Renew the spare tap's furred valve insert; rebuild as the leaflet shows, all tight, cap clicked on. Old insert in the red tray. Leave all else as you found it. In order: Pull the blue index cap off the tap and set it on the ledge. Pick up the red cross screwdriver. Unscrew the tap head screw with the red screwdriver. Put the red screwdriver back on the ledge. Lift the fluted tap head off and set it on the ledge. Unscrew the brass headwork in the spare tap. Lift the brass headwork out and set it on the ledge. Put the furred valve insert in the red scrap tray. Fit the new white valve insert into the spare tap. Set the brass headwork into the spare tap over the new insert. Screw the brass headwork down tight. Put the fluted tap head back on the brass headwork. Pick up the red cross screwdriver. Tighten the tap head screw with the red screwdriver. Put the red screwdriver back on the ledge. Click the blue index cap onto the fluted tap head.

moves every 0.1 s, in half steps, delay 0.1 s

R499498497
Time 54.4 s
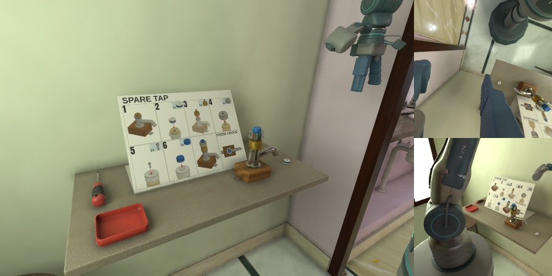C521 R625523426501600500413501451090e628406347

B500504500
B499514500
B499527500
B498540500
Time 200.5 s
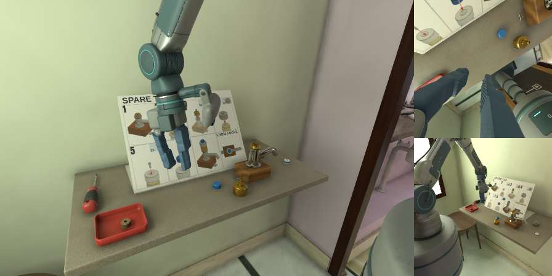C521 R490563367519598492592479466030e522432326

R601458568499516498500
R603462569499516498500
R603466569501516497500
R605468570502516499500
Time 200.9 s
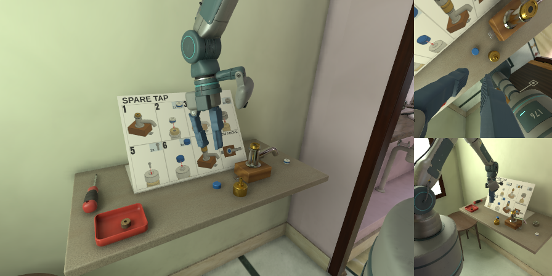C521 R510555381518598489587479455030e535427331

R606474570501516497500
R605478570501516497500
R604484570501516497500
R605488570502516499500
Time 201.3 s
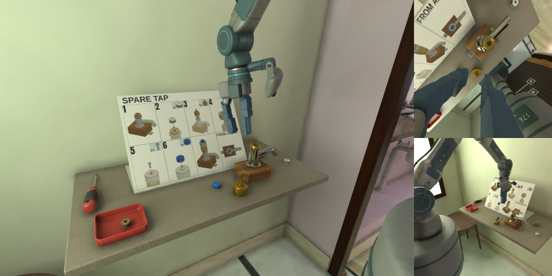C521 R532550395518598487581478445030e548426337

R604496571502518499500
R605504568499518498500
R603516570501516497500
R601526567502516499500
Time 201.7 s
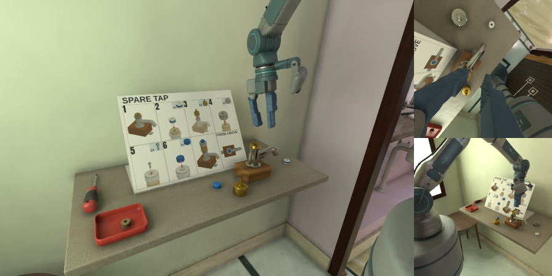C521 R554550410516597484573478436030e560430345

R597542563502516499500
R591558559502514499500
R576580552502512499500
R562594542503510497500
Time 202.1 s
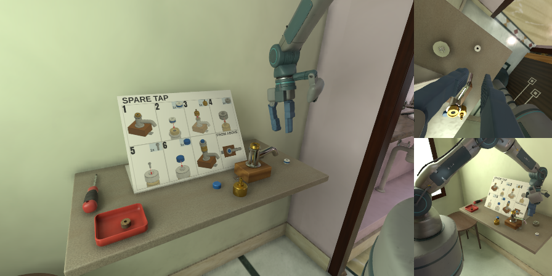C521 R574561424514597482566478428030e570441356

R544604528503508497500
R528604515
R514586506
R504562501
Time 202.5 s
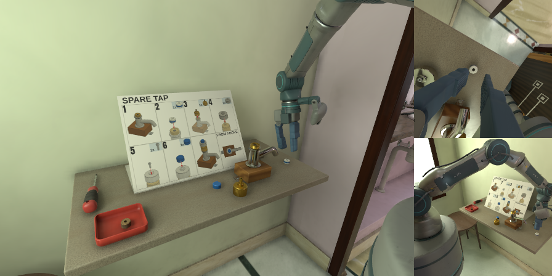C521 R583582430514597482562477425030e576459366

R497530500
hold
R497498497
hold
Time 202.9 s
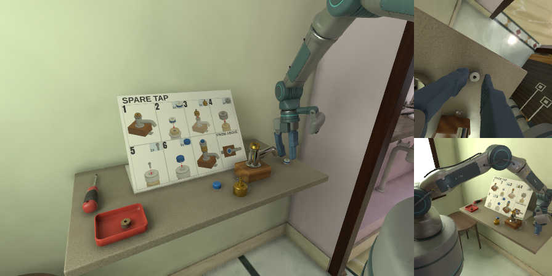C521 R583588430514597483562478425030e576465368

hold
hold
R496496496
hold
R496496496
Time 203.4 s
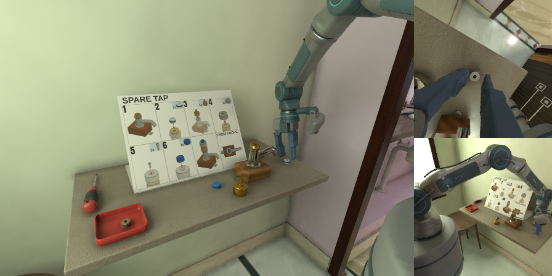C521 R582588430514597483562478425030e576464368

hold
hold
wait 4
R501504499500502500500
R501512499
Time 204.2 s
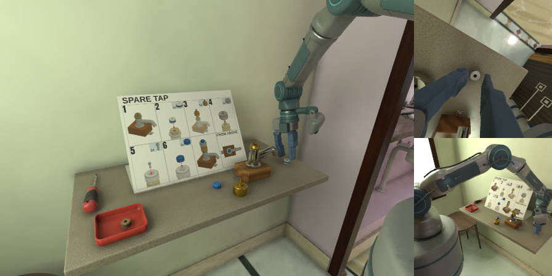C521 R582588430514597483562478425030e575464368

R501520499
R499520499
R497512500
R496504501
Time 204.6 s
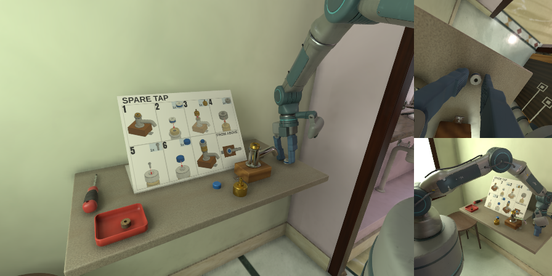C521 R582592430514597482562477424030e576467369

hold
hold
hold
R499498499500500500487
hold
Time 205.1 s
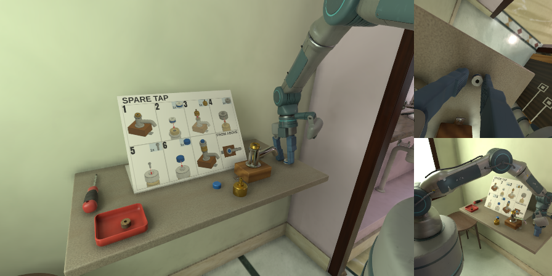C521 R582593431514597483562478424030e575469369

hold
hold
R500496497
hold
R500496497500500500496
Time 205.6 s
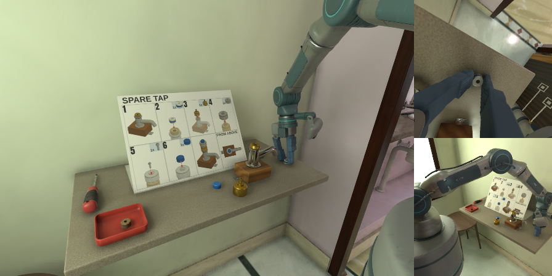C521 R582593431514597482562477425020e575469370

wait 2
R499482499
R497462497
R494432494
R492410491500498500500
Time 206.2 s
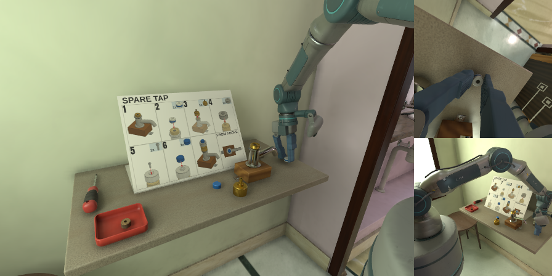C521 R582590431514597482562478424020e575466369

R482390487
R471384478
R454386467499498499500
R439396456497496500500
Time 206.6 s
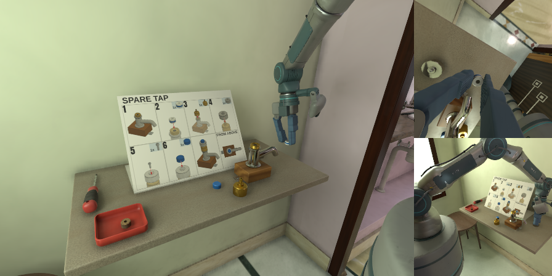C521 R578569428514598483562478425020e573451362

R421416446497494500500
R410438439499492501500
R401464430499492501500
R400486429497494500500
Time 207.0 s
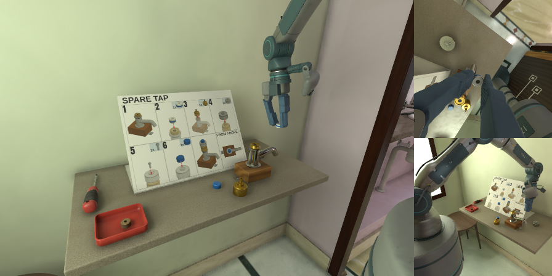C521 R563552418515598484565478428020e566435352

R402514431497494500500
R410532439498494501500
R438540455
R467536475
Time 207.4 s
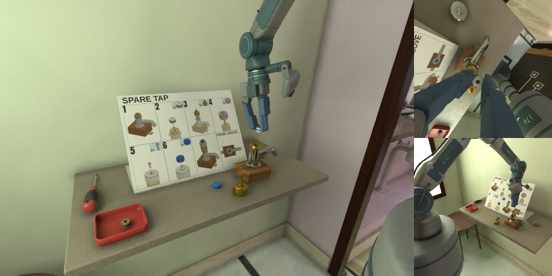C521 R543554405516597484569477431020e555431345

R489524489
R498508497500498500500
hold
hold
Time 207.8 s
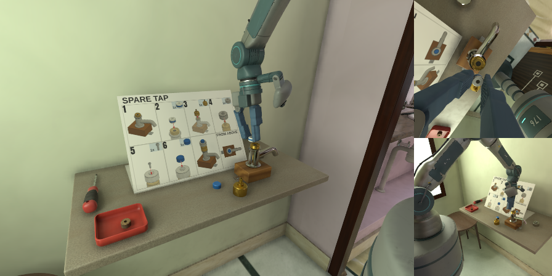C521 R539559402516597483569477432020e552433346

hold
hold
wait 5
R510504507
R521510517
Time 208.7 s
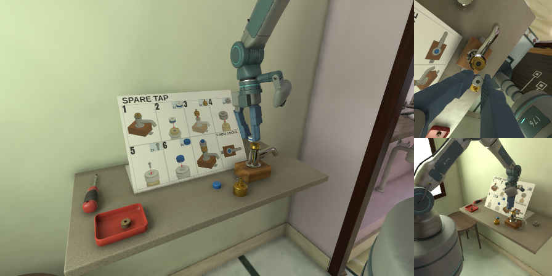C521 R539559402516597484570477432020e552433346

R523514520
R521514517
R512510509
R504510502
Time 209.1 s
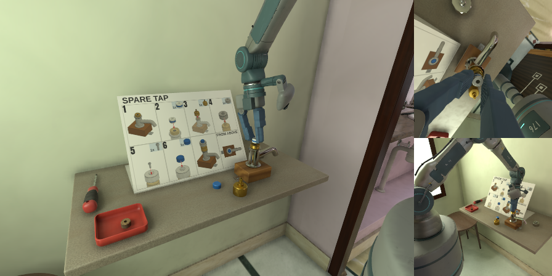C521 R543562406516597483570477432020e554436349

R500510497
R500510497
R500506497
hold
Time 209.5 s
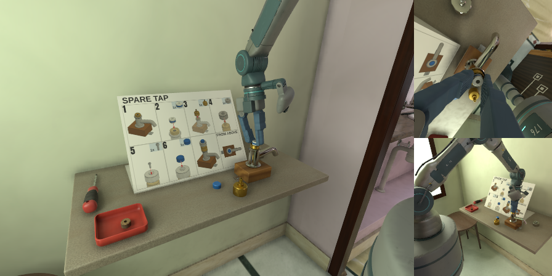C521 R543564407516597484570477432020e554438350

hold
R500500497500500500510
R500500497500500500508
hold
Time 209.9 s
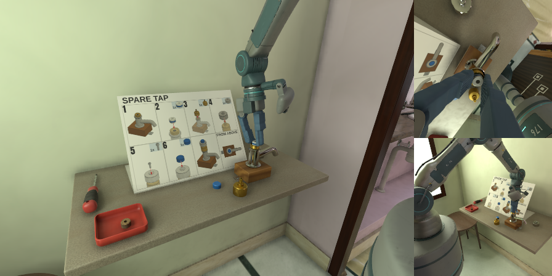C521 R543565407516597484570477432021e554438351

hold
hold
hold
R500486497501500502524
